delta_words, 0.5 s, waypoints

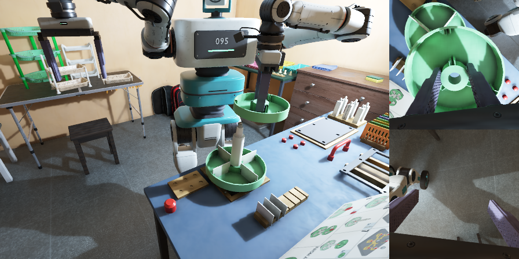R -370 176 652, 0 100 0, -98 0 -21, 128. L 205 250 593, 0 100 1, 15 -1 99, 47. Base. Camera 517, 0 50 86, 100 0 0

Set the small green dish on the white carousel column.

R right 0 tipaway 0 L left 63 down 4 near 44 ccw 38 close 10 B500500500
